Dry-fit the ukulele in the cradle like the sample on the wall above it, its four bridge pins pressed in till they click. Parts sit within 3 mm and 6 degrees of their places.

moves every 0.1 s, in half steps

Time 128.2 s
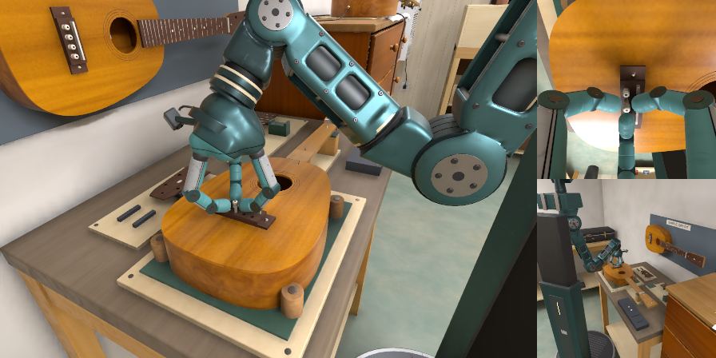C529 R489564340501600498585500553015t500484636i514508636m486508636e556543332

R500478500
R500488500
hold
hold
R500500500502498500500t500503500i497498500m502499500
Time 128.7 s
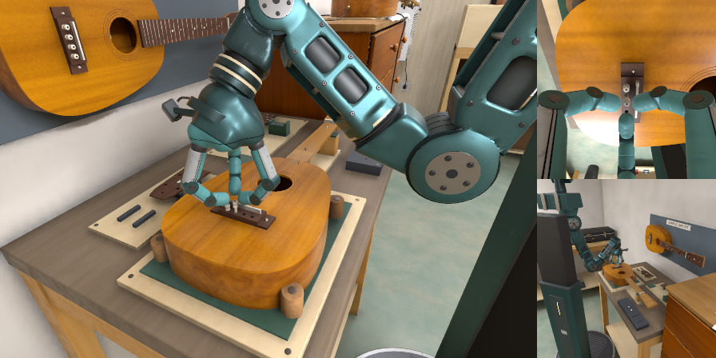C529 R489562340501600498585501553016t500484637i514508637m486508636e554542332

R500500498504498500500t500505500i495497500m504497500
Rt500505500
Rt500505500i495497500m504497500
Rt500505500i495497500m504497500
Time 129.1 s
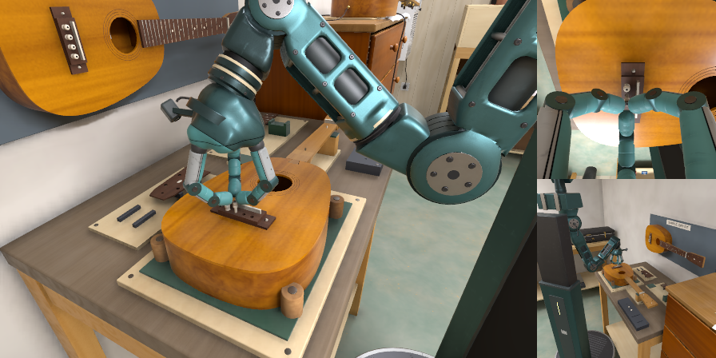C529 R489562340500600500584500554006t500489637i509505637m490506637e554542332

R500502500t500505500i495497500m504497500
R500506500t500505500m505497500
R500510500t500502499i497498498m502499499
R500514500t500504497i495497496m504498497
